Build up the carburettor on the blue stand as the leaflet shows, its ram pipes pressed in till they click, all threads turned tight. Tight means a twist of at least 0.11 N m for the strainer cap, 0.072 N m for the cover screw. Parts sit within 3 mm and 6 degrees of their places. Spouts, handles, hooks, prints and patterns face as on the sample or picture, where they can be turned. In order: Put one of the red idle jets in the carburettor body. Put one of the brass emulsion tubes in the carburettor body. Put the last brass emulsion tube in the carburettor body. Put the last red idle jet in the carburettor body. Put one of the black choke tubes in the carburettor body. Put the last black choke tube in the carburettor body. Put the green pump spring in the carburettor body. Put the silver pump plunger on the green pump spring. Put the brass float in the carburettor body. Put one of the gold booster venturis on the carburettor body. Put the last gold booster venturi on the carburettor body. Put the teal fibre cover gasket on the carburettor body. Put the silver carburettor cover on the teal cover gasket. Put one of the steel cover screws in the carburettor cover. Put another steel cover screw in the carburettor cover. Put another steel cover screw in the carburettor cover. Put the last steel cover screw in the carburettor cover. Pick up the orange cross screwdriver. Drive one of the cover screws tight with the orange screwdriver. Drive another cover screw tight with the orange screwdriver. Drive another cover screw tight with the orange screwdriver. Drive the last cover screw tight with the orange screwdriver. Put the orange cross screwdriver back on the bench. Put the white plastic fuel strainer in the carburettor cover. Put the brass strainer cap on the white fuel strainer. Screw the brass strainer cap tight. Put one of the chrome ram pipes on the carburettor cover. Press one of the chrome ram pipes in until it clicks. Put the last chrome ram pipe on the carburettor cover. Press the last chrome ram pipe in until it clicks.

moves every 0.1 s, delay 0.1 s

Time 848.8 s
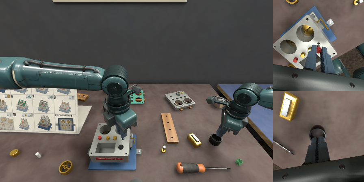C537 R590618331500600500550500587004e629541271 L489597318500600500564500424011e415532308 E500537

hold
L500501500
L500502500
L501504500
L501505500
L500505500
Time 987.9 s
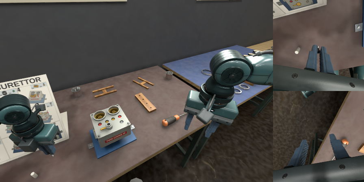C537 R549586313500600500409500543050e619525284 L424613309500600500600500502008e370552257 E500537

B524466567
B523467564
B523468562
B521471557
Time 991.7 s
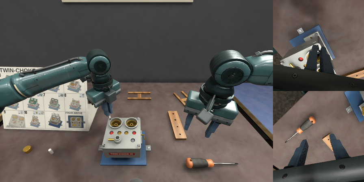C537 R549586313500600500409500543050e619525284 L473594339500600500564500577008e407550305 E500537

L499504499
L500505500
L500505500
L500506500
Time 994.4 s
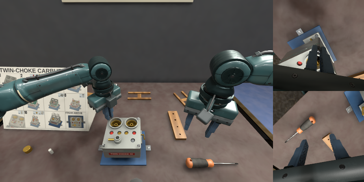C537 R549586313500600500409500543050e619525284 L473600339500600500564500577008e407553304 E500537

L500504500
hold
hold
L500500500
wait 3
L500500500500500500510
L500500500500500500507
hold
hold
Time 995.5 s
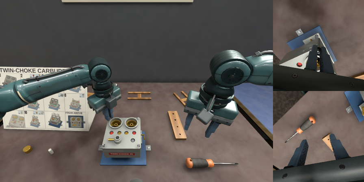C537 R549586313500600500409500543050e619525284 L473600339500600500564500576008e407554304 E500537

hold
hold
R501501500
R503505499500504500500 L500496500
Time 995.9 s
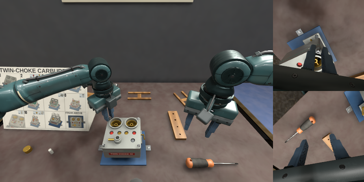C537 R549586313500600500409500543050e619525284 L473600339500600500564500576015e407554304 E500537

R507511498500509500500 L500491500500501500500
R514520496500517500500 L501489500503509502500
R518527495500525500500 L502489500505518504530
R520529495500531501500 L504488498508527506500
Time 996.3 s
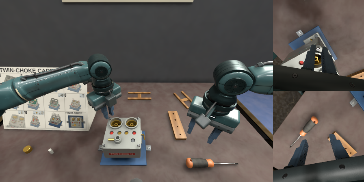C537 R555594311500600500423500564050e623530280 L473596339497600504574499567017e408551305 E500537

R520530494500534501500 L506487498511533507500
R520530494500535500500e511512484 L508488497512536506500
R520529494499535500500e510510484 L509490498512536504500
R520530495499533500500 L509491498513536502500
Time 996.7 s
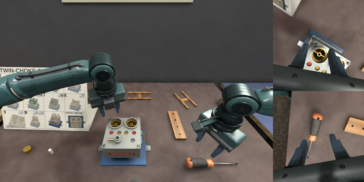C537 R564608309500600500466500594050e628536273 L477591338496597524598499519045e407547305 E500537

R519529495500528500500 L511491497513536501500
R514522496500520500500 L512491496513537499500e484496490
R509513497500512500500 L512491496513536497500e478498486
R505506498 L513491495512536495500
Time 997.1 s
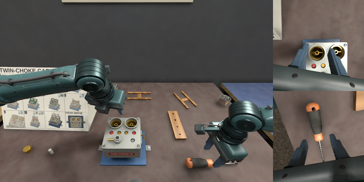C537 R570618307499600500498500600050e631541268 L482587336516590541593500464045e400546300 E500537

R502502500500501500500 L514492493511536493500
L515492492510537491500
L515491491509536490500
L516490489508535490500
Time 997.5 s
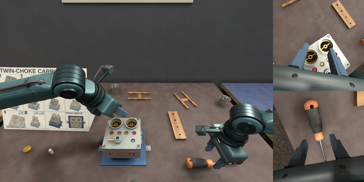C537 R571619307499600500499500600050e631541267 L489583333549580536560499420045e390550292 E500537

L515490489506532490500
L511492492504524492500
L507495494502514495500
L504497497501507498500
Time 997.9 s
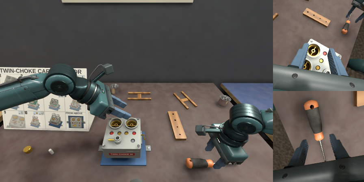C537 R571618307499600500499500600050e631541267 L493580329568571520528500404045e388553289 E500537

hold
hold
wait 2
R500505499
R500510499
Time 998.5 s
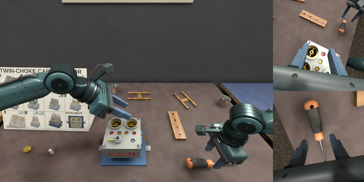C537 R571619307499600500499500600050e631541267 L494580329568571518526500403045e388553289 E500537

R500513500500501500500
R500514500
R500514500
R500513500
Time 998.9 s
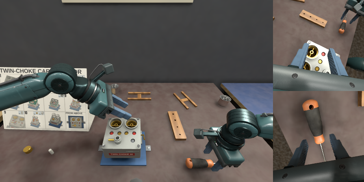C537 R571624307499600500499500600050e630543269 L494580329568571518526500403045e388553289 E500537

R500513500
R500513500
R500511500
R500507500
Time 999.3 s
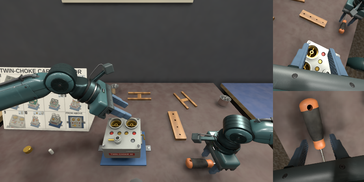C537 R571630307500600500499500600050e629545271 L494580329568571518526500403045e388553289 E500537

R500504500
hold
hold
R500500500500500500460
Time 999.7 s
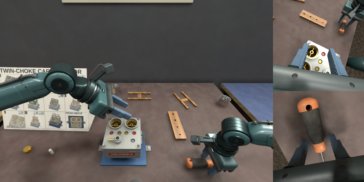C537 R571632307500600500499500600050e629545271 L494580329568571518526500403045e388553289 E500537

R500500500500500500460
R500500500500500500460
R500500500500500500461
hold
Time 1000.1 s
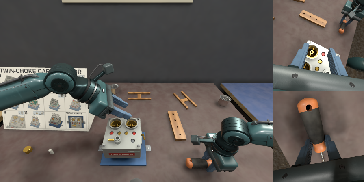C537 R571632307500600500499500600027e629545271 L494580329568571518526500403045e388553289 E500537

hold
hold
hold
R500494500 L499493499499501500500
R498486501500500501500 L499485499498502500500
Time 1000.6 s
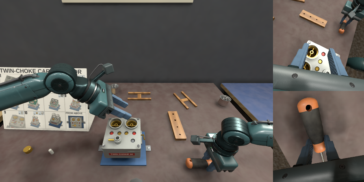C537 R571631307500600500499500600026e629545271 L494579328569571517525499403045e388553289 E500537

R490474504500500504500 L498472498496503501500e502484505
R481464507500500508500 L498460498494505502500
R469458510500500513500e498486502 L498454497493506502500
R459456514500500516500 L498456497493506502500
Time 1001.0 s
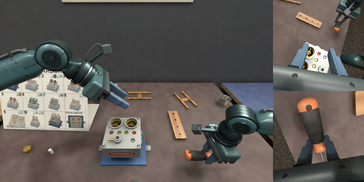C537 R562616310487599500500500600026e630540270 L493562328568573507519492402045e391545293 E500537

R454457516500500518500 L498468499495504502500
R452460516500500520500 L499481500498503501500
R450461516500500520500 L499490499
R449462516500500520500
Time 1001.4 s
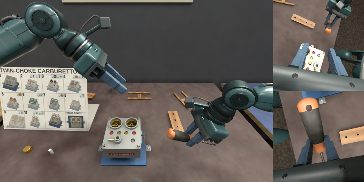C537 R541598317460592500500500600026e626537277 L492552327567574500514488402045e394540295 E500537

R449462516500500520500e485494521
R450462517500500519500e484495522 L500501501
R453464516501500516500e483496522
R457467514501500514500e482496521
